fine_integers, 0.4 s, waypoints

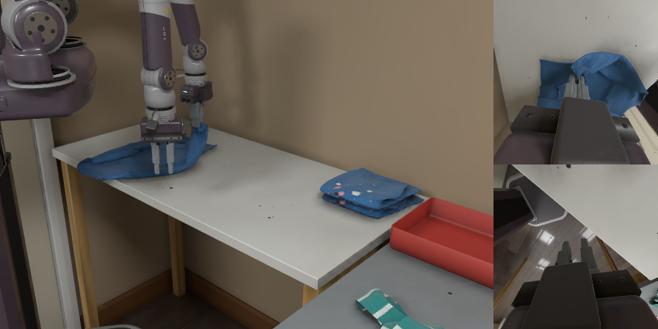R 296 -101 116, -1 -1 -100, 100 -9 -1, 22. L 418 238 112, 0 0 -100, -73 -68 0, 4. Base. Camera 247 -1319 624, 19 90 -38, 98 -20 0
29555,-10061,11649,-23218,-21142,193,2152,41847,23840,11245,28805,-12525,-67,410,0,0,0

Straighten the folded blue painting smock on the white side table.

29597,-10058,11643,-23219,-21141,191,2152,37873,30609,8589,30320,-6665,-156,397,1,2,-4
